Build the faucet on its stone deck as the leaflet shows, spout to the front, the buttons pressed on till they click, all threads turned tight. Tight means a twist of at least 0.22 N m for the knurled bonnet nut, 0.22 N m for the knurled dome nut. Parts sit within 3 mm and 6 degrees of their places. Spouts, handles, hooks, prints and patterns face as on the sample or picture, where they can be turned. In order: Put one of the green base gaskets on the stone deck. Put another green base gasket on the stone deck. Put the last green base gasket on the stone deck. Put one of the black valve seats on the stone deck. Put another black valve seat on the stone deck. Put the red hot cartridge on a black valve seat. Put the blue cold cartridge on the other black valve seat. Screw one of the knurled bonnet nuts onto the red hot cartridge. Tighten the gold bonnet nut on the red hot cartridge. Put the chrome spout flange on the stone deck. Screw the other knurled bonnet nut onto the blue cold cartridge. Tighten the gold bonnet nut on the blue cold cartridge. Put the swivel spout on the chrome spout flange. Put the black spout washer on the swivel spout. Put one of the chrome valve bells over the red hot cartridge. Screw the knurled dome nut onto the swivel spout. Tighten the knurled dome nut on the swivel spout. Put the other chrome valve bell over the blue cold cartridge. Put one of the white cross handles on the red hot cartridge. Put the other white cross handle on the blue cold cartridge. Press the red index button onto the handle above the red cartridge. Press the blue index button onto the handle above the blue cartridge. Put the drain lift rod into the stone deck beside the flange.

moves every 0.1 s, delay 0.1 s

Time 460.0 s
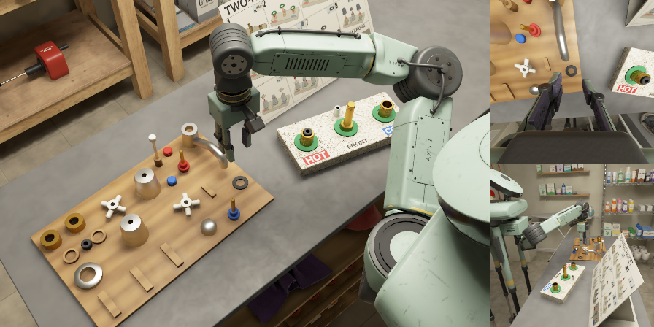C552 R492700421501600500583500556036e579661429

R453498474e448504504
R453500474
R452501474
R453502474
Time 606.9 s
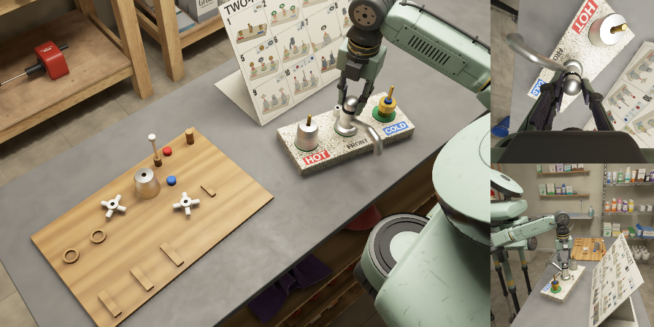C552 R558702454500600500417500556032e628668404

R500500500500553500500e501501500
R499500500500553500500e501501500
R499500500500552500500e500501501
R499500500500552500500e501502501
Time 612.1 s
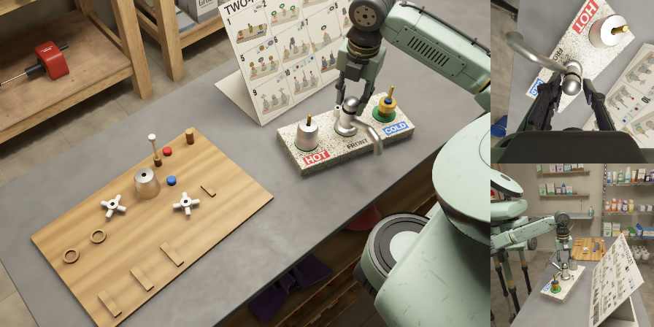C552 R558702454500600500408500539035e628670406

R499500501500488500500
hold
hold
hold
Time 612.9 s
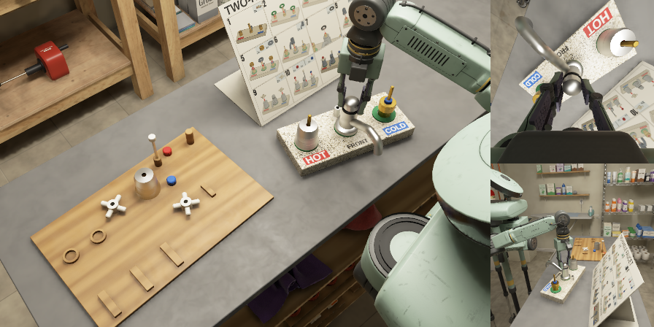C552 R558702454500600499406501535032e628668405

R499500500501548500500
R499500500501553500500e500497498
R499500500500554500500e501502501
R499500500500553501500e500502501
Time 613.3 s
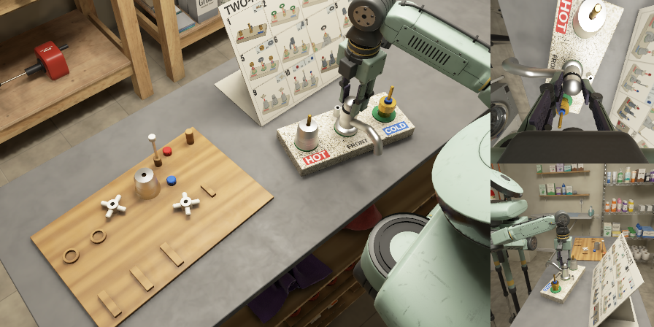C552 R558702454501600500445500584032e628666403

R499500500500552501500e500499499
R499500500500553500500e500499499
R499500500501552500500e501501500
R499500500501552500500e501501500
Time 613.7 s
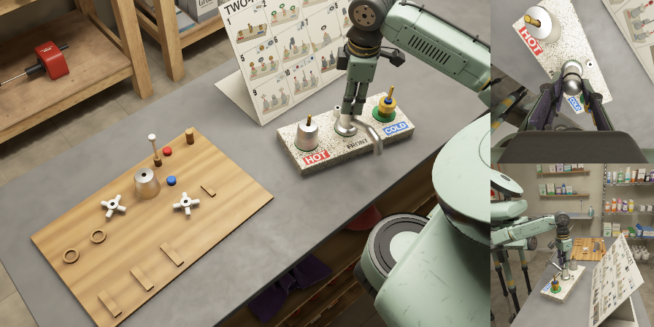C552 R558702454500600500518500598032e628666403

R499500500500553500500e500499499
R499500500500552500500e500500500
R499500499500553500500e501502501
R499500499500552500500e501501500
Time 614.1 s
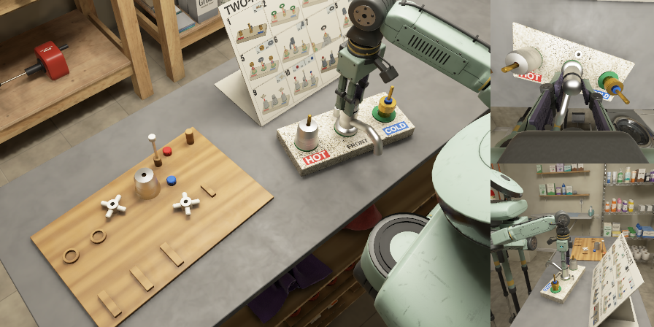C552 R558702454500600500581500558032e628666403

R499500499500553500500e500499499
R499500499500552500500e500501500
R499500499500551500500e500502501
R499500499500552500500e500500500
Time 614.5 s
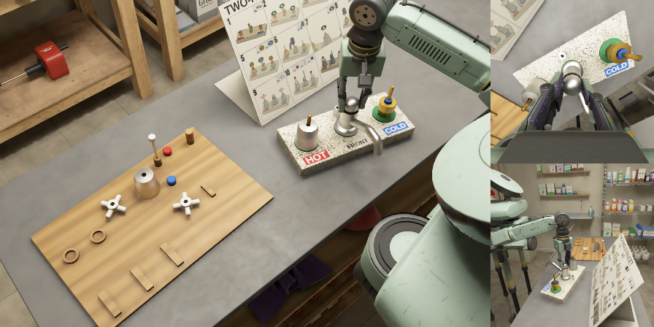C552 R558702454500600500599500485032e628666403

R498500499500552500500e500499500
R498500499500552500500e500501501
R498500499500552500500e499500501
R498500499500553500500e499498500
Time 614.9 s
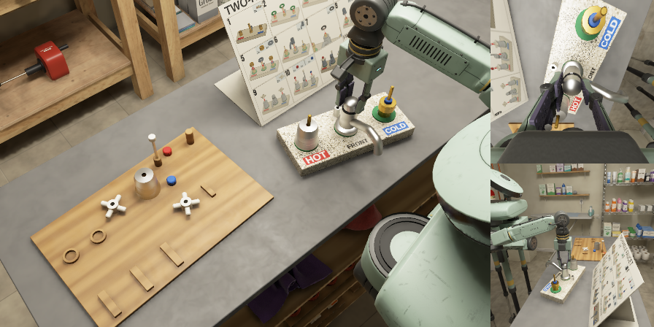C552 R558702454500600500561500421032e628666403

R498500499500553500500e499500501
R498500500500553500500e499502502
R498500500500548500500e499499500
R498500500500530500500
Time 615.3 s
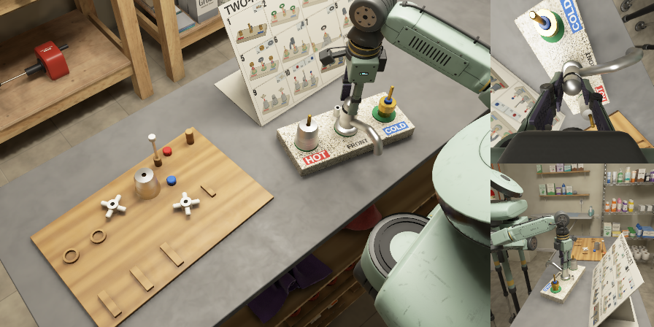C552 R558703454500600500489500401032e628666403

R498500500500511500500
hold
hold
R498500500500492501512
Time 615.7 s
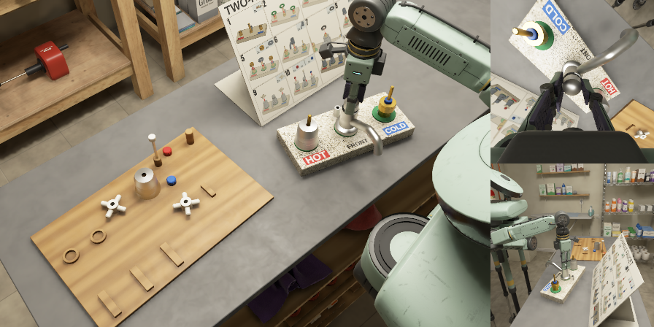C552 R558703454501600500471500404032e628665402

R498500500500482501500
R499500500499466500500
R501500500499453500500e500506504
R501500500500446500500e500504502
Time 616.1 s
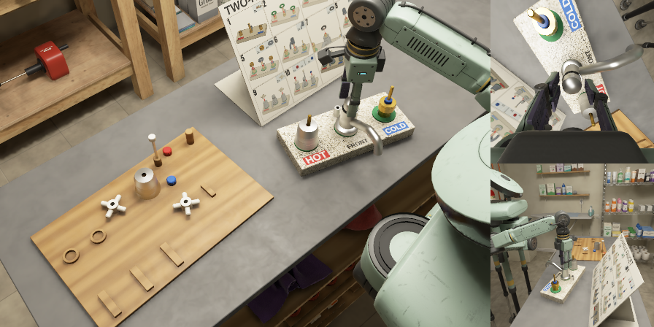C552 R557703454500600500506500400044e628669405

R500499500500445500500e500498499
R500500500500444500500e500504503
R500500500500446500500e501501500
R500500500500445500500e500501500
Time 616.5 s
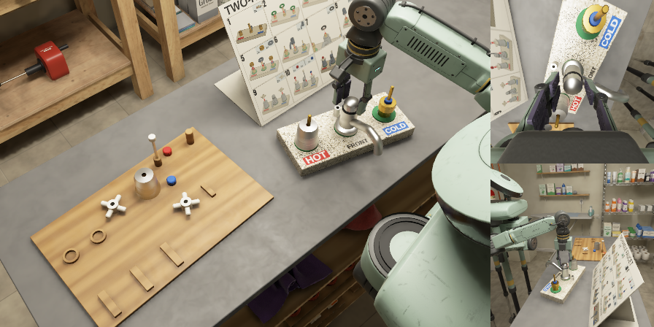C552 R558702454500600500576500435044e628670405

R500500500500446500500e500498499
R500500500500446500500e500502501
R500500500500446500500e500500500
R500500500500446500500e500498499
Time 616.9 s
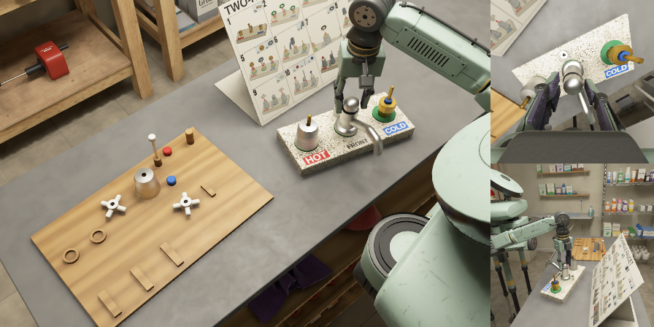C552 R558702454500600500600500509044e628670405

R500500500500444500500e500500500
R500500500500446500500e500501500
R500500500500445500500e500502501
R500500500500445500500e500497499
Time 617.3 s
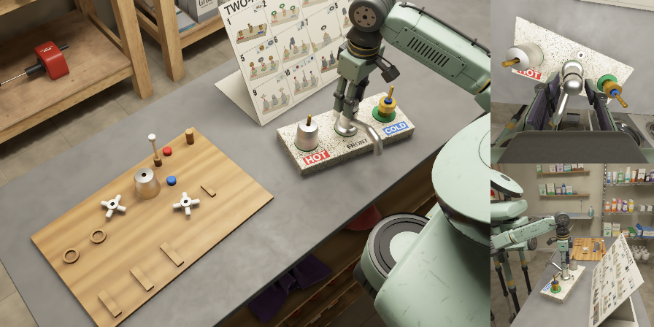C552 R558702454500600500563500578044e628670405

R500500500500445500500e500503502
R500500500500445500500e500500500
R500500500500445500500e500500500
R500500500500445500500e499497499
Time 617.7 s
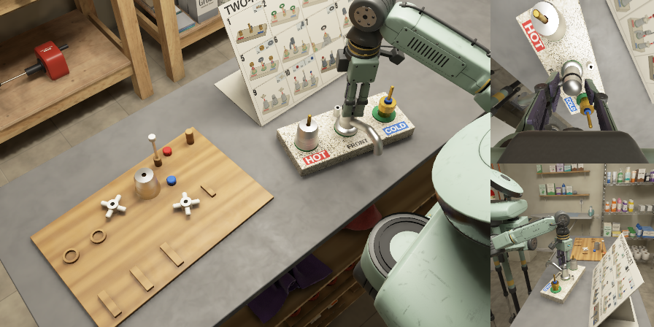C552 R558702454500600500488500599044e628670406

R500500500500445500500e500497498
R500500500500445500500e500500500
R500500500500446500500e500500500
R500500500500445500500e500502501
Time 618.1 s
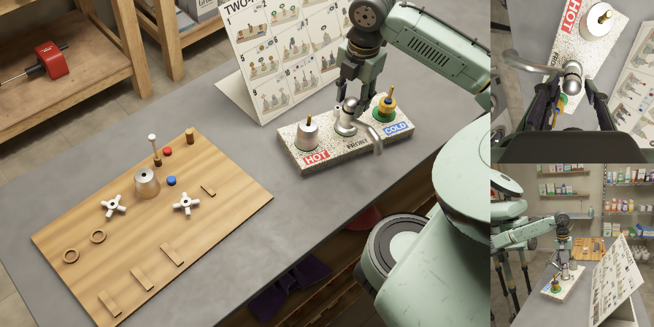C552 R558702454500600500420500560044e628670405

R500500500500445500480e500498499
R500500500500446500500e500502501
R500500500500449500500e500498499
R500500500500468500500e500495497
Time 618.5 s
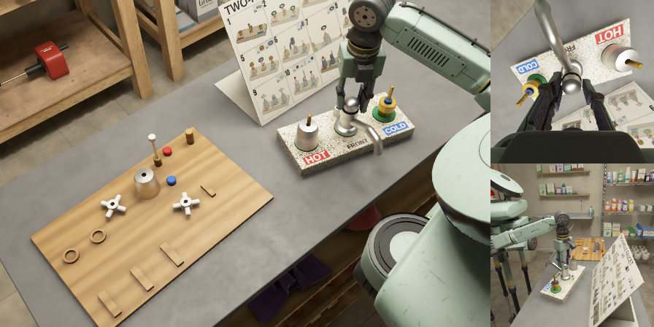C552 R558702454500600500401500484033e628670405

R499500500500488500500
hold
hold
R499500500500511500500
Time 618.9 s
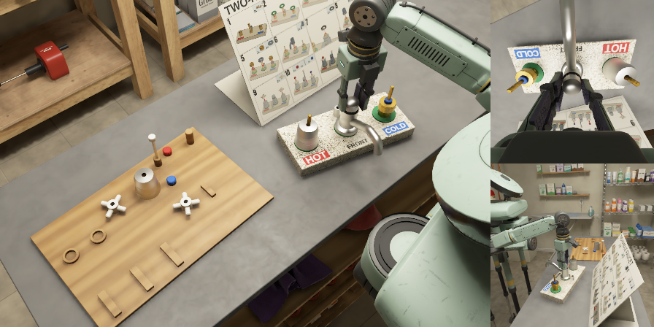C552 R558702454500600500406500465032e628669405

R499500500500524500500e500490494
R499500500500538500500e500490494
R499500500500547500490e500495497
R499500500500552500500e500498499
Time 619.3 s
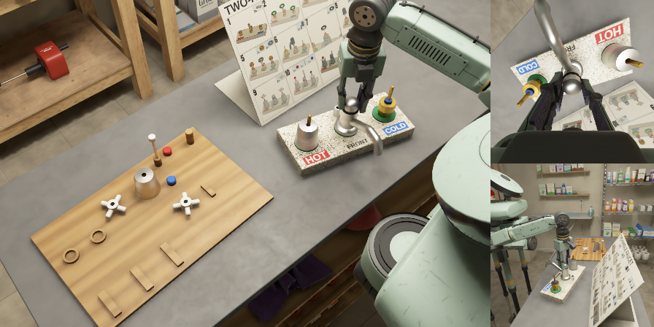C552 R558702454500600500400500504032e628666403

R499500500500553500500e500501501
R499500500500553500500e500502501
R499500500500553500500e500501500
R499500500500553500500e500500500
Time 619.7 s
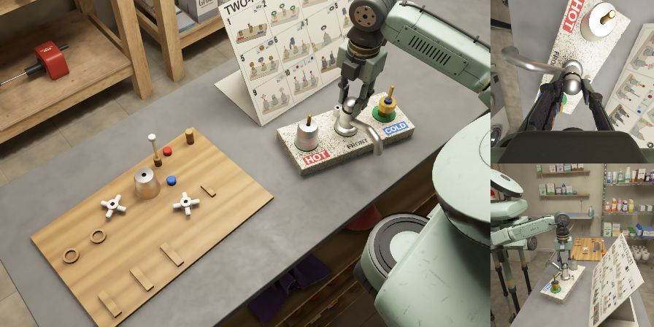C552 R558702454500600500431500572032e628666403

R499500500500553500500e500501501
R499500499500553500500e500501501
R499500499500552500500e499499500
R499500499500554500500e499498500
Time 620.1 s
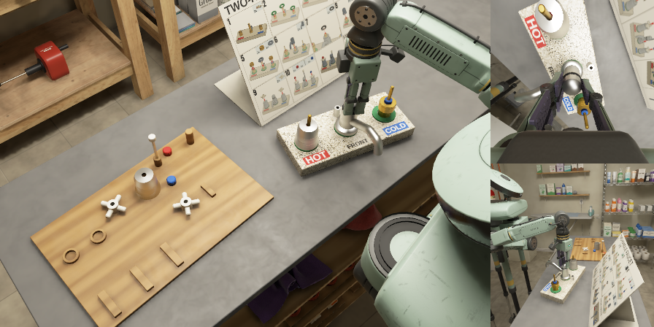C552 R558703454500600500500500600032e628666403

R499500500500553500500e499499500
R499500500500553500500e499500501
R498500500500552500500e499500501
R498500500500553500500e499499501
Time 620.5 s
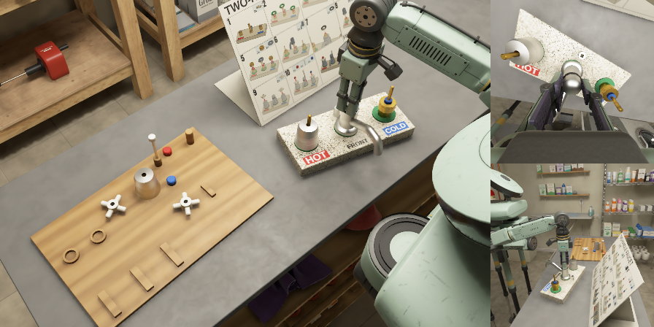C552 R558703454500600500576500565032e628666403

R498500500500553500500e499501502
R498500500500554500500e499502502
R498500500500553500500e499500501
R498500500500553500500e499498500
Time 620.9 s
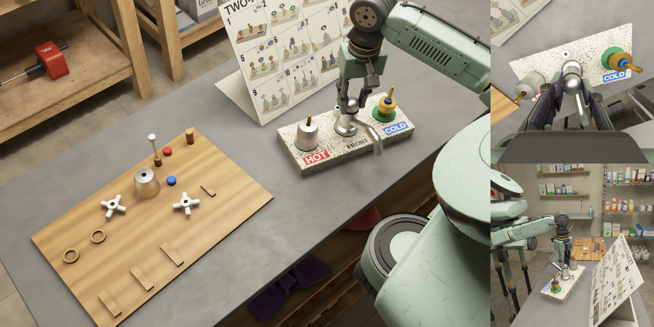C552 R558703454500600500600500504032e628666403

R498500500500554500500e499500501
R498500500500554500500e499501502
R498500500500554500500e499500501
R498500500500553500500e499499501
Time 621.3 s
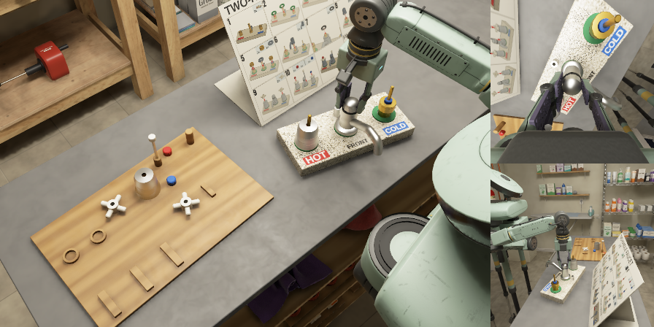C552 R558703454500600500575500433032e628666403

R498500500500550500500e499501502
R498500500500532500500
R499500500500514501500
hold
